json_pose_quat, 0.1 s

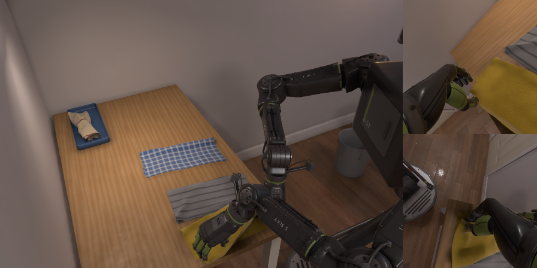R 374 46 811, 9 -39 -92, 0 92 -39, 0, tips 14 40 125, 19 53 126, 4 52 126, -13 47 121, -28 49 110. L 568 184 839, 1 -1 -100, -98 -22 -1, 44, tips 15 -17 124, 21 -76 125, 4 -76 125, -13 -77 122, -28 -79 110. Base. Camera 572 751 1672, 2 -80 -60, -100 0 -4
{"right": {"position": [0.374, 0.046, 0.811], "rotation": [0.043, -0.010, 0.979, -0.197], "gripper": 0.000, "thumb": [0.014, 0.040, 0.125], "index": [0.019, 0.053, 0.126], "middle": [0.004, 0.052, 0.126], "ring": [-0.013, 0.047, 0.121], "little": [-0.028, 0.049, 0.110]}, "left": {"position": [0.568, 0.184, 0.839], "rotation": [0.002, 0.780, -0.626, 0.007], "gripper": 0.044, "thumb": [0.015, -0.017, 0.124], "index": [0.021, -0.076, 0.125], "middle": [0.004, -0.076, 0.125], "ring": [-0.013, -0.077, 0.122], "little": [-0.028, -0.079, 0.110]}, "base": [0.000, 0.000, 0.000]}

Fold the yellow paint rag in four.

{"right": {"position": [0.374, 0.045, 0.810], "rotation": [0.045, -0.005, 0.980, -0.192], "thumb": [0.017, 0.060, 0.117], "index": [0.020, 0.039, 0.121], "middle": [0.005, 0.046, 0.123], "little": [-0.028, 0.050, 0.110]}, "left": {"position": [0.566, 0.186, 0.833], "rotation": [0.001, 0.817, -0.576, 0.002], "ring": [-0.013, -0.076, 0.122]}}
